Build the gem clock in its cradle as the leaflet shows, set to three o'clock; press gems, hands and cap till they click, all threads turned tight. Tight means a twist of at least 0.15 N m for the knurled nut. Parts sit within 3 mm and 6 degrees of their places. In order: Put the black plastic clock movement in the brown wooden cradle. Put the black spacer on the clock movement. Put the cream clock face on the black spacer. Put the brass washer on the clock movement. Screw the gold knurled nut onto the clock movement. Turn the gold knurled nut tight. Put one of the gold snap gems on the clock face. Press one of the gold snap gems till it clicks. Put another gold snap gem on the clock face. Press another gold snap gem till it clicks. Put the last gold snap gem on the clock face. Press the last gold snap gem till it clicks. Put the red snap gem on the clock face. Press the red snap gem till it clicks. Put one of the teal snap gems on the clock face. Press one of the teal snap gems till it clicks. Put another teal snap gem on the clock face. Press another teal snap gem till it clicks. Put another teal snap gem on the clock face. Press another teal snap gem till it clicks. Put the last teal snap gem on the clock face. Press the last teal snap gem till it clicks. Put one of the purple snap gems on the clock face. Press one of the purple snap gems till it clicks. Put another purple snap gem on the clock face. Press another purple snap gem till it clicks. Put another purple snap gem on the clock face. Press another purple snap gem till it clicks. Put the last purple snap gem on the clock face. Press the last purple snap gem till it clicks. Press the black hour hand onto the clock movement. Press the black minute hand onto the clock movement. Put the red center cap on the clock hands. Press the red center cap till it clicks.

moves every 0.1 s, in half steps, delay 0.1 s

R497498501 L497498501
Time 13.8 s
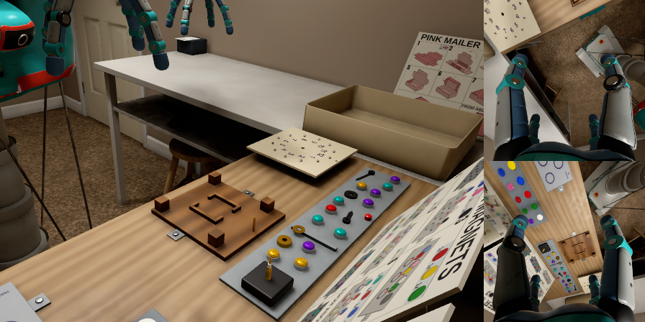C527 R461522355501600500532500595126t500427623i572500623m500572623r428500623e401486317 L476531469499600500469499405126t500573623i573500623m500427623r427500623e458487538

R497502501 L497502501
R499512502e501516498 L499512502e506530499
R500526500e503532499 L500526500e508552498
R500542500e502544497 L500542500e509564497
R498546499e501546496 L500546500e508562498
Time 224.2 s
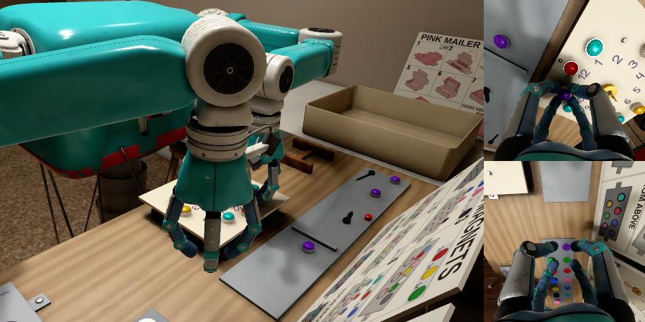C527 R494570331499600500503500400030t500478623i522500623m500522623r478500623e425532322 L510590392500600500420500440018t500515623i516500622m500484623r484500623e542537457

L502506501
L500508500
L498508499
L499508502
L499506502
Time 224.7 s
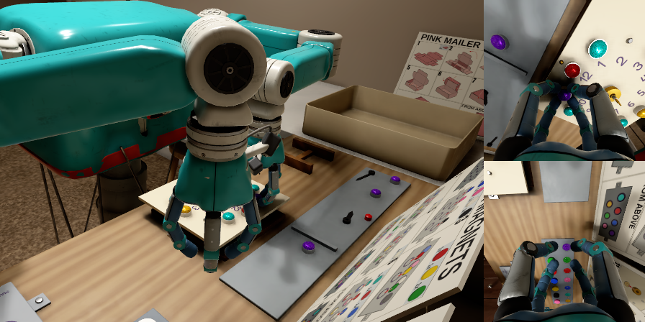C527 R494570331499600500503500400030t500478623i522500623m500522623r478500623e425532322 L511592391500600500420500440018t500515623i516500622m500484623r484500623e542538457

L499506502t500494497i495501498m499507497r505501498
L499508502
L499496502
hold
L500498500
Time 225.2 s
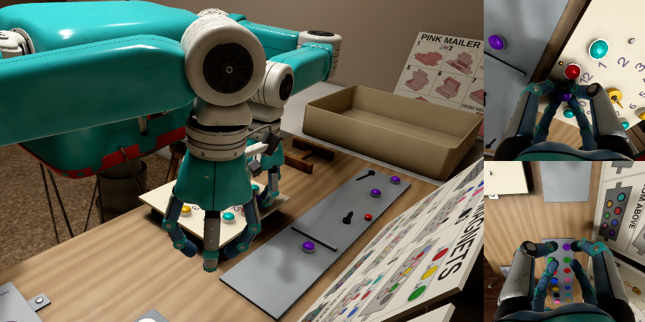C527 R494570331499600500503500400030t500478623i522500623m500522623r478500623e425532322 L511593392500600500420500440018t500515623i516500622m500484623r484500623e542539457

Li495501498m499507497r506501498
Li495501498m499507497r506501498
Li495501498m499508497r506501498
L499498502t500496499i497500499m499505498r504500499
Lt500499500i499500500m500502500r501500500
L499496502t500501500i501500500m500499500r499500500
Lt500502500i502500500m500498500r498500500
L499496502t500503499i504500499m500496499r496500499
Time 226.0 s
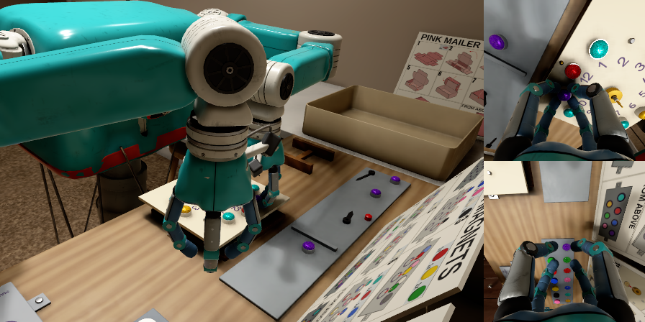C527 R494570331499600500503500400030t500478623i522500623m500522623r478500623e425532322 L511593392500600500420500440019t500516623i517500623m500483623r484500623e542539457

L499486502t500503500i504500500
L499478502t500503500i502500500m500497500r496500500
L499482502t500503501i501500501
Lt500502500i501500501
Lt500502500
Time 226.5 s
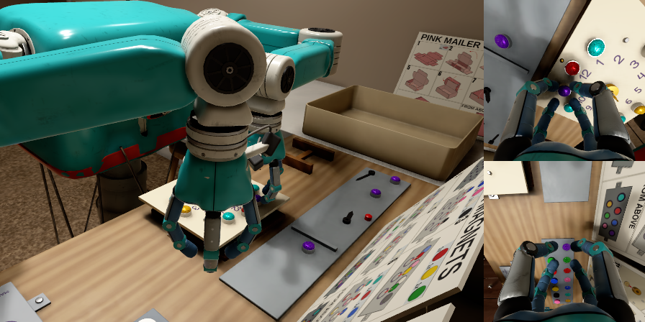C527 R494570331499600500503500400030t500478623i522500623m500522623r478500623e425532322 L511590392500600500420500440027t500520623i520500622m500479623r480500623e542537457

hold
Lt500495500i495500500m500504500r504500500
Lt500495500m500509500
L499500502t500495500i495500500m500504500r505500500
Lt500495500i495500500m500505500r505500500
L500502500t500495500i495500500m500504500r505500500
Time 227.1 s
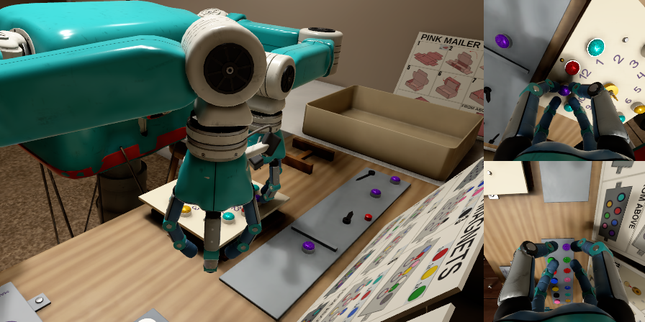C527 R494570331499600500503500400030t500478623i522500623m500522623r478500623e425532322 L511590392500600500420500440019t500517623i517500623m500484623r482500623e542537457

L498506499r505500500
L497510501t500495498i492500497m500508497r508500497
L499514502t500495497i491500496m500509496r508500496
L499518502
L499518502500500500500i493500496m500508496
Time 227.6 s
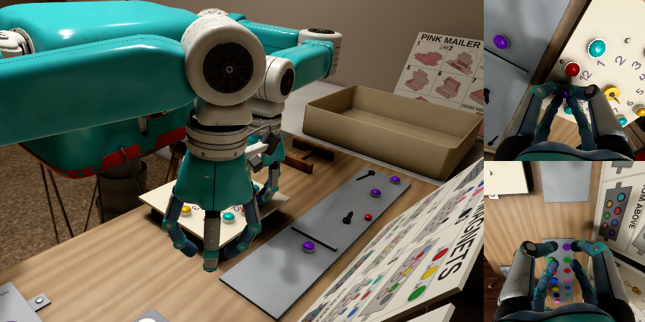C527 R494570331499600500503500400030t500478623i522500623m500522623r478500623e425532322 L511591392500600500420500440011t500512622i512500623m500487623r487500623e542538457

hold
hold
L500512500m500507497
L503498502t500498500i497500499m500504499r503500499
R502498501 L511482505t500501500i500500501m500500501r500500501
R507502507 L536474515t500501500i502500500m500498500r498500500
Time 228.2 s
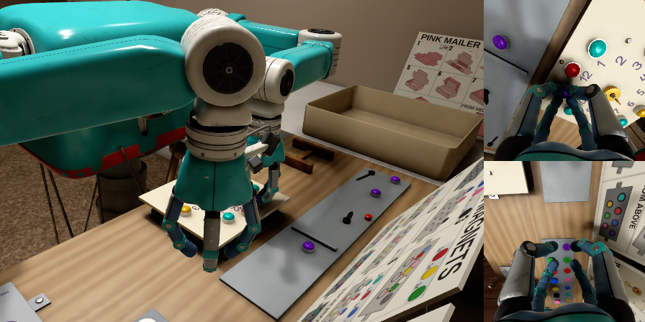C527 R494570331499600500503500400030t500478623i522500623m500522623r478500623e425532322 L511591392500600500420500441011t500512622i512500622m500488623r487500622e542538457

R516506519 L558474525t500503499i505500500m500495500r496500500
R530516533 L580486536t500509500i510500500m500490500r491500500
R545526544 L594500540t500509501i509500501
R556534553 L600510542
R559534558 L601512541
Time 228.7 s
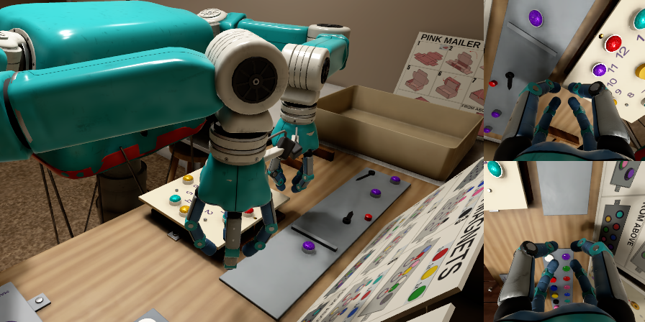C527 R503575339499600500503500400030t500478623i522500623m500522623r478500623e435536326 L531588400500600500420500440027t500520622i520500623m500480623r480500623e551536471

R560536561499500497500 L601512541
R561536559 L600512542
R556534553 L600512542
R549530549 L598512541502500501500
R535520537 L592512539
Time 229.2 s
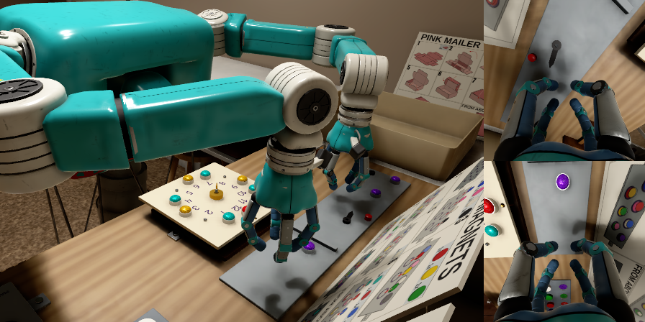C527 R518585353499600500503500400030t500478623i522500623m500522623r478500623e448540335 L557592410500600500420500440030t500522623i522500623m500478623r478500623e556538482

R521512522 L583512535
R509506511 L559510524
R502502504 L534508514
L513506506
R497498501
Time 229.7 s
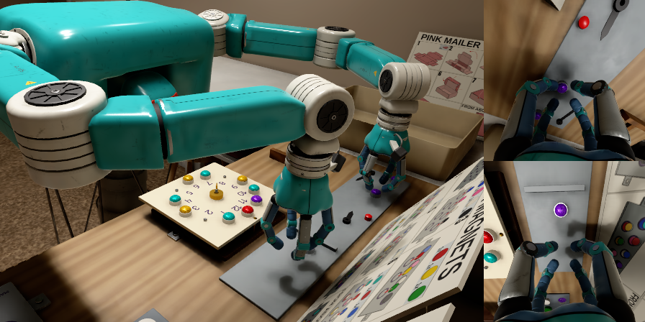C527 R524589358500600500503500400030t500478623i522500623m500522623r478500623e454541340 L576596417499600501420500440030t500522623i522500623m500478623r478500623e557540487

hold
L497498501
hold
hold
L500504500498500499500
L501510498
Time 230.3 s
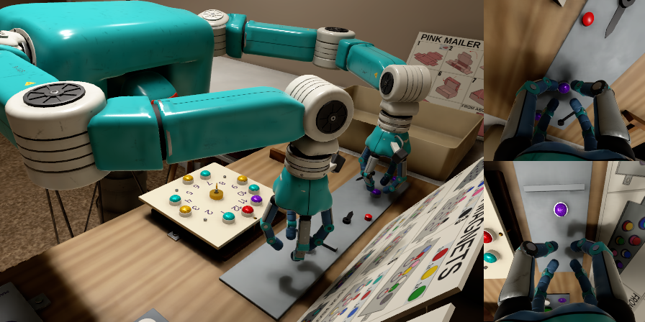C527 R524589358500600500503500400030t500478623i522500623m500522623r478500623e454541340 L576597418500600501420500440030t500522623i522500623m500478623r478500623e557540487

L500512500
L497512501
L497512501
L499510502
L500506500
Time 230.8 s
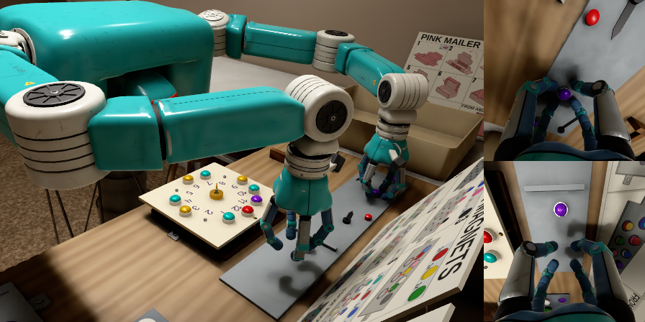C527 R524589358500600500503500400030t500478623i522500623m500522623r478500623e454541339 L576601417500600500420500441030t500522623i522500623m500478623r478500623e557542487

hold
Lt500501500
Li501500500
Lt500497500i497500500m500503500r503500500
L499502502t500496500i496500500m500504500r504500500
hold
Lt500495500i495500500m500504500r504500500
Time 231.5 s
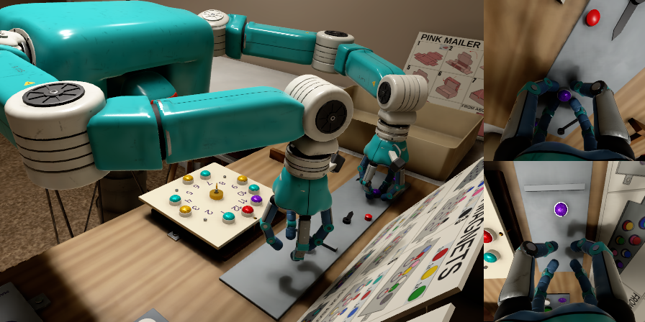C527 R524589358500600500503500400030t500478623i522500623m500522623r478500623e454541340 L576601417500600500420500441025t500520623i519500623m500481623r481500623e557543487

Lt500495500m500504500r504500500
Lt500499500i499500500m500501500r501500500
L502504504t500495497i494500497m500506497r506500497
Lt500495497i493500497m500507497r507500497
Lt500494497i493500497m500507497r507500497
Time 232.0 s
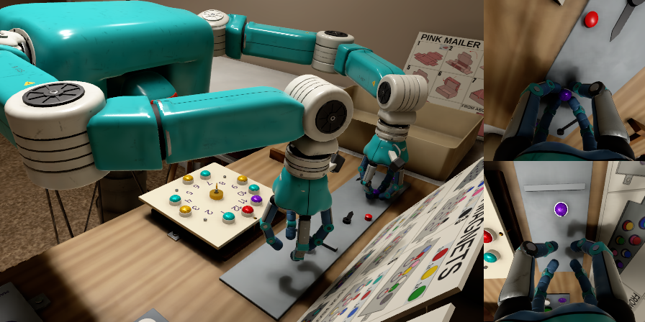C527 R524589358500600500503500400030t500478623i522500623m500522623r478500623e454541340 L576601417500600499419500441020t500518623i516500623m500484622r484500622e557543487

Lt500496499
hold
L501494503
L498484503
L486470503
